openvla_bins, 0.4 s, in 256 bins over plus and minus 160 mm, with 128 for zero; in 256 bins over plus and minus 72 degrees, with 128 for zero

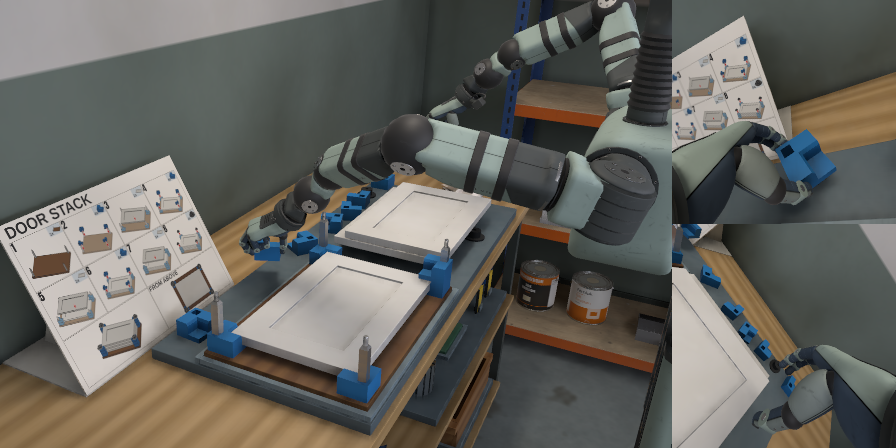R 257 -205 1702, -4 91 40, -94 -18 30, 62, tips 12 2 105, 20 77 105, 5 77 105, -8 34 55. L -143 51 1407, -1 67 74, 100 4 -2, 46, tips 13 -8 105, 19 -67 105, 5 -67 105, -8 -35 48. Base. Camera 716, 3 -91 -41

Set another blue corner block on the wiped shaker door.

128 128 128 128 128 128 196 128 128 128 128 128 128 128 128 128 128 128 128 119 114 58 128 138 132 101 128 128 128 128 128 128 128 128 128 128 127 127 128 128 128
